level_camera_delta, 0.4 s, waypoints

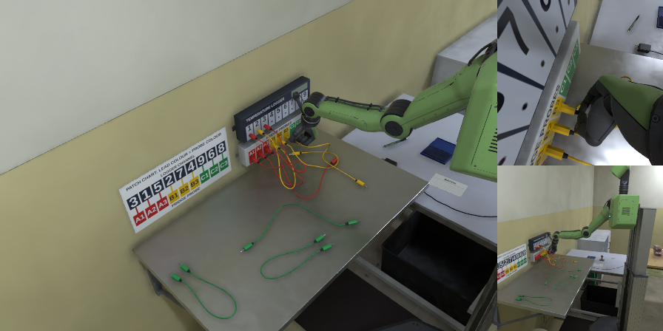R 83 961 1241, -67 74 -4, 61 59 53, 0, tips 17 41 103, 19 52 106, 7 44 66, -10 42 59. Base. Camera 1030, -5 65 76, 100 8 0

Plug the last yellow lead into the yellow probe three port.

R501500501500500500511t501488503i498512502m499499508r500499507 B500500500
